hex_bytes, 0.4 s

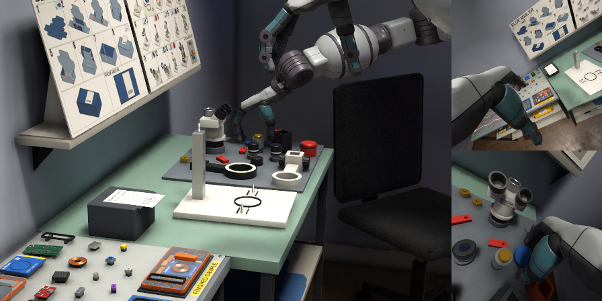R 95 633 2170, 0 100 1, -85 0 52, 74, tips 21 11 153, 34 105 155, 9 106 155. L 151 236 1269, 0 100 0, 98 0 -22, 119, tips 22 14 152, 30 -130 154, 6 -130 154. Base. Camera 662, 0 30 96, 100 -1 0

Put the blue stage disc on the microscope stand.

8008008008008008008268028408008007B28007FF7B2801800800800800800800000800800800800800800800800800800800800
